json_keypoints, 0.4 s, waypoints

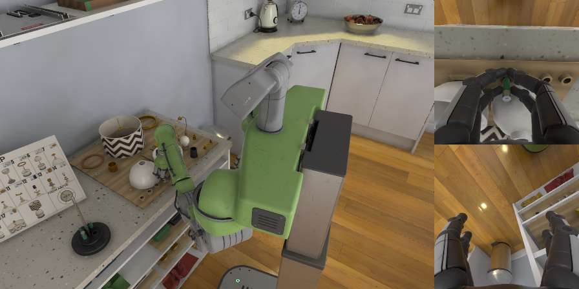R 233 -544 668, 0 1 -100, 71 71 0, 126, tips 18 -74 147, 18 74 147, -18 74 147, -18 -74 147. L 515 -181 811, 17 -4 -99, 22 98 0, 0, tips 18 6 146, 18 -7 146, -18 -13 147, -18 13 147. Base. Camera -97 622 1734, 32 -73 -61, -92 -39 -3
{"right": {"points": [233.1, -544.1, 788.0, 181.2, -595.2, 667.8, 284.4, -491.8, 668.1], "thumb": [18.4, -73.8, 146.7], "index": [18.4, 73.7, 146.7], "middle": [-18.4, 73.7, 146.7], "ring": [-18.4, -73.7, 146.7]}, "left": {"points": [495.4, -176.5, 929.4, 517.7, -171.0, 811.2, 513.3, -190.5, 811.1], "thumb": [18.4, 6.0, 146.2], "index": [18.4, -6.7, 146.2], "middle": [-18.4, -12.7, 146.8], "ring": [-18.4, 13.5, 146.8]}, "base": [0.0, 0.0, 0.000]}

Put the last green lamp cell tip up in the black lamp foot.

{"right": {"points": [232.9, -544.0, 788.1, 181.0, -595.1, 667.9, 284.3, -491.8, 668.2], "index": [18.4, 73.6, 146.7], "middle": [-18.4, 73.6, 146.7], "ring": [-18.4, -73.6, 146.7]}, "left": {"points": [529.2, -39.9, 977.5, 549.7, -19.0, 860.7, 549.4, -38.9, 858.8], "thumb": [18.4, 3.0, 145.0], "index": [18.4, -1.9, 144.3], "middle": [-18.4, -5.9, 144.5], "ring": [-18.4, 6.6, 144.5]}}
